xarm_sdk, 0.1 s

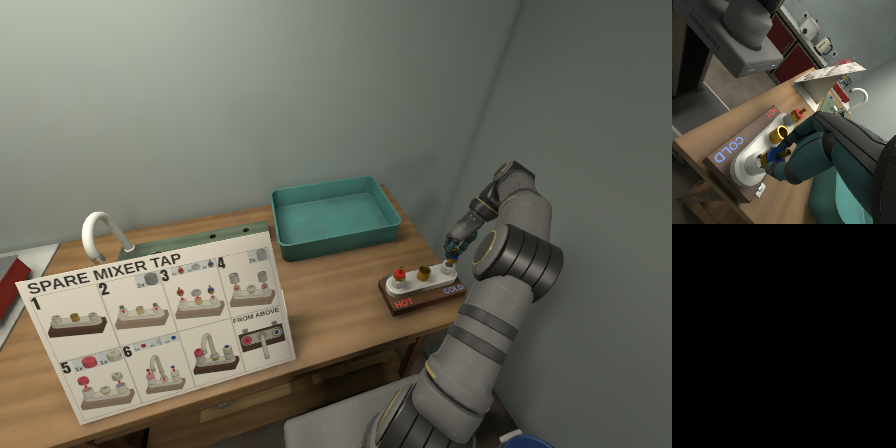R 377 -291 119, 0 0 -100, -8 100 0, 11, tips 13 23 104, 13 54 106, 6 38 53. Base. Camera 19 133 657, 70 -22 -68, -30 -95 0
arm.set_servo_cartesian([377.1, -290.9, 119.1, -179.9, -0.3, -175.6])
arm.set_gripper_position(112)
arm.move_thumb(12.9, 22.5, 104.4)
arm.move_index(12.6, 53.9, 105.6)
arm.move_middle(5.6, 37.6, 53.4)
base.move(0.0, 0.0, 0.0)

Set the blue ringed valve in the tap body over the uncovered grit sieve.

arm.set_servo_cartesian([375.9, -289.2, 116.8, -179.9, -0.3, -175.6])
arm.set_gripper_position(0)
arm.move_thumb(13.9, 37.0, 100.4)
arm.move_index(15.1, 37.8, 100.3)
arm.move_middle(5.6, 37.1, 53.7)
